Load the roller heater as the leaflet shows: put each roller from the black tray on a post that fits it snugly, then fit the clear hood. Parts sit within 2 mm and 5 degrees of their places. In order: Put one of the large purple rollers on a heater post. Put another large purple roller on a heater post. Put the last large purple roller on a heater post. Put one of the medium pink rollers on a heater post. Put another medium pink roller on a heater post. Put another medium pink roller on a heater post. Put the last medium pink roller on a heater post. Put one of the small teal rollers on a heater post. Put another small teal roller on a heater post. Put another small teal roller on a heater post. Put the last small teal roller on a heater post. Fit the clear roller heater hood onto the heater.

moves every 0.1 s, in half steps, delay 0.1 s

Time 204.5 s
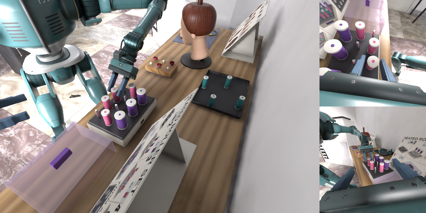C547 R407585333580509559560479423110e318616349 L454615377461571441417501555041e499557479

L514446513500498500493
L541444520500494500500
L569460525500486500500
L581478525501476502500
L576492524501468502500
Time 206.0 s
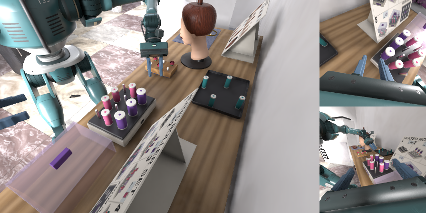C547 R407584333580509559560479423110e318616348 L498603392509572431401499486034e486555505

L555502519502464499500
L556502521502464499500
L554500522503464501500
L554500522502464499500
L555500519500464500500
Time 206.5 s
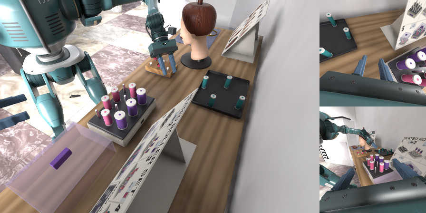C547 R407585333580509559560479423110e318616349 L514604398531573439411499454034e485555506

L556502521500462500500
L557502523503462501500
L558502525503464501500
L559502526502464499500
L562504527502464499500
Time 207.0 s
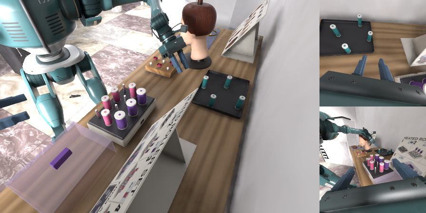C547 R407585333580509559560479423110e318616349 L529604404549573453432499427034e487555503

L564510528500464500500
L564518528501464502500
L568530530503464501500
L567538529502466499500
L555538524500478500500
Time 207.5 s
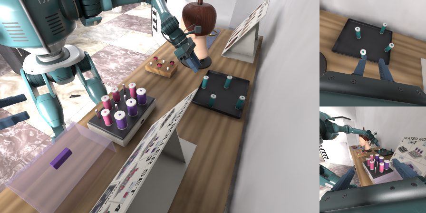C547 R407584333580509559560479423110e318616349 L546608411562574473461499408034e491555497

L538532518
L519518510
hold
L500500500
hold
L502504499
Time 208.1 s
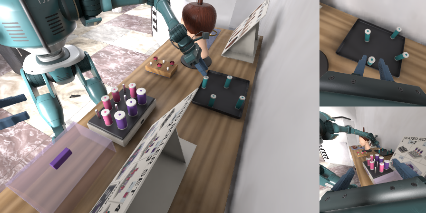C547 R407585333580509559560479423110e318616349 L555615415564574479470499405034e493555494

L508516498
L513530495
L515540494
L513544495502500499493
L508536498
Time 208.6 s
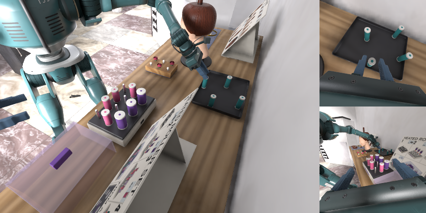C547 R407585333580509559560479423110e318616349 L558620414564574479470499405034e494556491

L504522500
L500510500
hold
hold
L500500500500500500487
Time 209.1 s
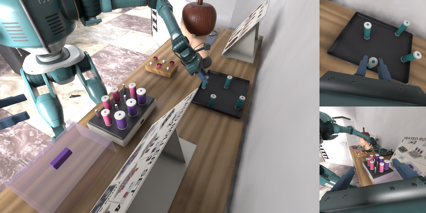C547 R407585333580509559560479423110e318616349 L559626414564574480470500405027e495557489

hold
hold
hold
L500496500500500500492
L500478500
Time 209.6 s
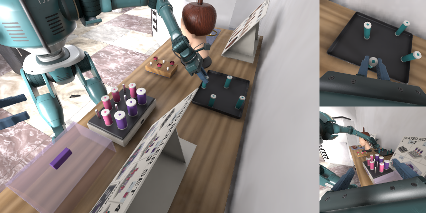C547 R407585333580509559560479423110e318616349 L559626414564574480470500405022e495557489

L499452498
L495422496
L489402493
L469402483500502500500
L452410472500506500500
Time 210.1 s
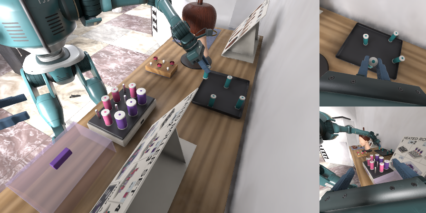C547 R407585333580509559560479423110e318616349 L557608413564574479469500405022e494555492

L431434459500510500500
L415458452500512500500
L406480445500514500500
Re500500500 L401494444500516500500e513492474
L401500444500516500500
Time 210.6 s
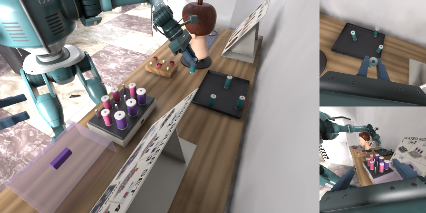C547 R407585333580509559560479423110e318616349 L535595401562574473459500409022e494554492

L404498444498516501500
L402504445499516503500
L399502445501516502500
L401500444500516500500e519486429
L402500445500518500500
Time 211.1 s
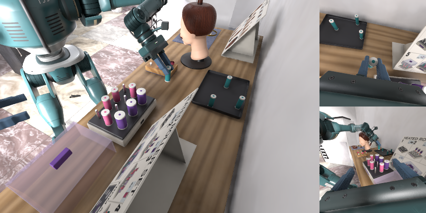C547 R407585333580509559560479423110e318616349 L508595385557574464446500416022e499552479

L402498445500518500500
L402500445501516502500
L401502444501514502500
L402502445500514500500e496490392
L402504445500512500500e486486386
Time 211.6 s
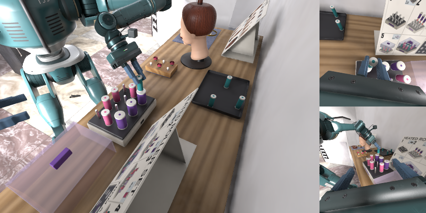C547 R407585333580509559560479423110e318616349 L481595370551574456434500425022e502550455

L407506450500510500500
L425508458500508500500
L447506472
L473504485
hold
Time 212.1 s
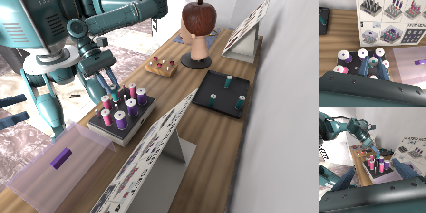C547 R407584333580509559560479423110e318616348 L461596360548574452429500429022e497548429

hold
hold
L500512500
L500524500
L499526498
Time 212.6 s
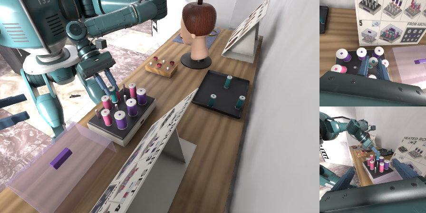C547 R407585333580509559560479423110e318616348 L460599359547574453429500429022e496549428

L500522500
L500518500
L500514500
L500508500
hold
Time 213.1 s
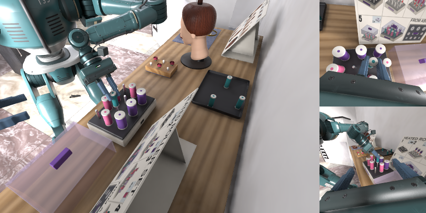C547 R407585333580509559560479423110e318616348 L460604359548574452429500429022e496552427

hold
hold
L498516501
L498530501
L500540500e497514495
L500542500
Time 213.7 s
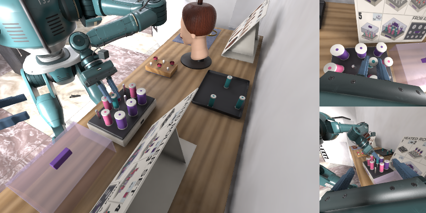C547 R407585333580509559560479423110e318616348 L460607359548574452429500429022e496555427

L500534500
L500522500498500501513
L500510500
L500502500500500500500
hold
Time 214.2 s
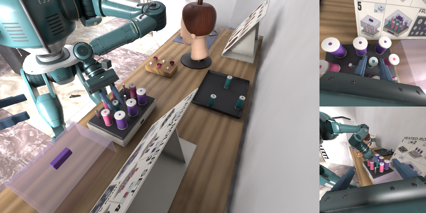C547 R407585333580509559560479423110e318616348 L460615359547574452429499429035e496558426

hold
hold
L496472505
L498446513
L532444523500498500500
L571458531500496500500
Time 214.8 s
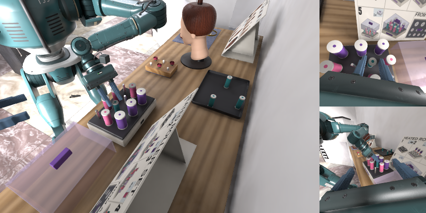C547 R407585333580509559560479423110e318616348 L460609361547574452429500429035e496555427

L594478539501490502500e524480599
L601494544501484502500e519488602
L603500543500480500500
L604502544500478500500
L604502544501478502500
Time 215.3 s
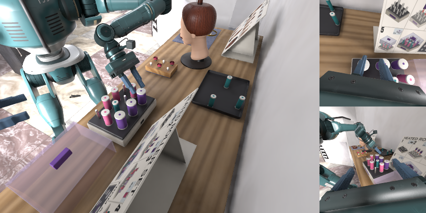C547 R407585333580509559560479423110e318616349 L484603371552574458437499422035e502551452

L602504545501476502500
L602502545501474502500
L604502544501474502500e491498549
L604502544500474500500e492496542
L602502545500472500500e493498532
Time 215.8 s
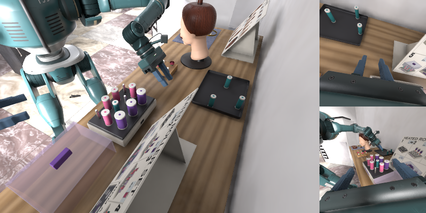C547 R407584333580509559560479423110e318616349 L512604383558576471457499410035e501553471

L603502547501472502500
L604500544501472502500
L602502545500474500500
L602502545500474500500
L602500545501474502500
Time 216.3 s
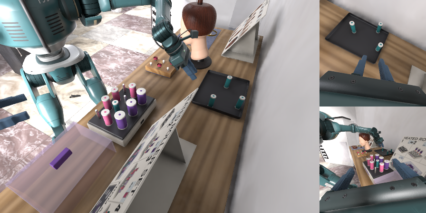C547 R407585333580509559560479423110e318616349 L540604395563577487481499402035e500553477

L601502544503476501500
L598506543502480499500
Re499500498 L599512545500480500500e504496479
L596528542500482500500
L588538537500486500500
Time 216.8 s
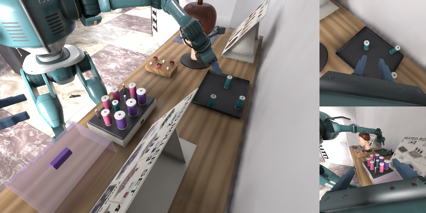C547 R407585333580509559560479423110e318616349 L568606408563578501503500400035e500553474

L564544528500492500500
L541534516
L520518507
L507506500
hold
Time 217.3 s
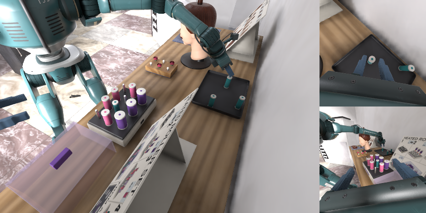C547 R407585333580509559560479423110e317616348 L584615415562578506510499400035e502556468

hold
hold
hold
L507516500
L514532501
L514544501
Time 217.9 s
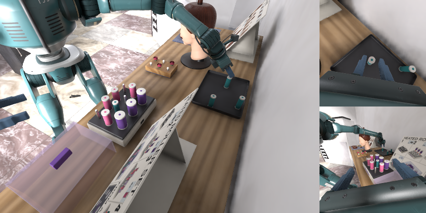C547 R407584333580509559560479423110e317616348 L585617415563578506510499400035e502556467

L513544502500500500493
L510534501
L504522500
hold
hold
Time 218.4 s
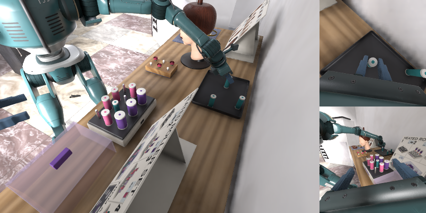C547 R407585333580509559560479423110e317616348 L587626415562578506510499400028e502560462

hold
L500500500500500500487
hold
hold
hold
L500490500
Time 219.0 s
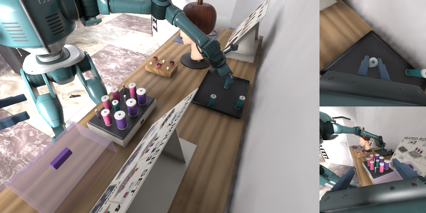C547 R407585333580509559560479423110e317616348 L587626415563578506510499400022e502560462

L499470498500500500492
L497442499
L495416499
L483404494500502500500
L465406488500504500500
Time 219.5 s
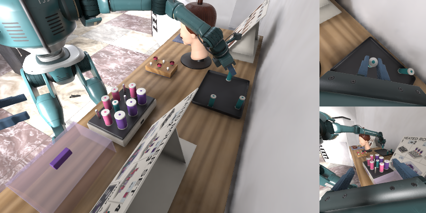C547 R407585333580509559560479423110e317616348 L586612414563578505510499400022e502556466

L445420481502506499500e493470532
L427442473500508500500
L409464466500512500500
L402484466501514502500
L401498464501514502500
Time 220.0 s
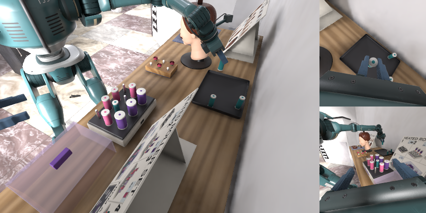C547 R407585333580509559560479423110e318616348 L567595408564577500501499400022e500551475

L400502463500514500500
L399504464501516502500
L399504464501518502500
L399504464499518503500
L398502462499518503500e503494485
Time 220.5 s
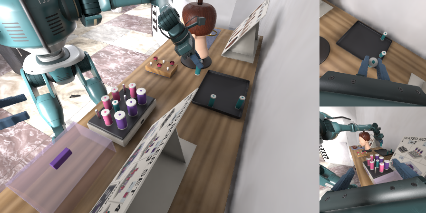C547 R407585333580509559560479423110e318616348 L540595398563577491486500401022e499551478

L398502462501518502500e506492478
L399502464500518500500e505490469
L399504464500516500500
L399502464501516502500
L399502464501516502500
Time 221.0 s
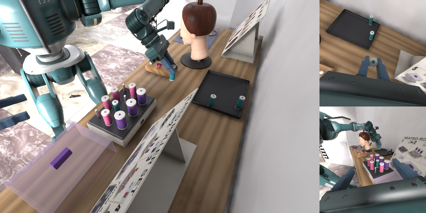C547 R407585333580509559560479423110e318616348 L513595388561577481470500405022e501549472

L399500464500516500500
L401500464500516500500
L401502464501516502500e500490419
L401504464501514502500e496488412
L400506465498512501500e485488401
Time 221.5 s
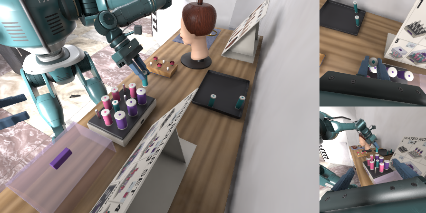C547 R407584333580509559560479423110e317616349 L485595378557577472456500410022e502548454

L414508471500508500500
L437506478
L463506487
L485504495
hold
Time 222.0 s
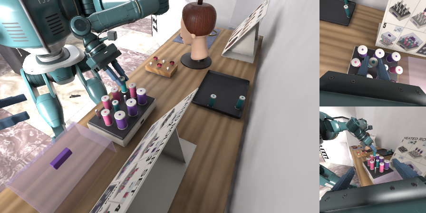C547 R407585333580509559560479423110e318616348 L467597372556577470452500412022e498546433

hold
L499512498
L499524498
L502526499
L500520500
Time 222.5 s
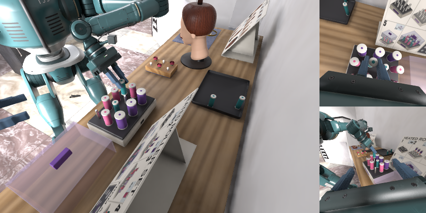C547 R407585333580509559560479423110e317616348 L467600372556577470452500412022e498548432

L500518500
L500516500
L500510500
hold
L500500500
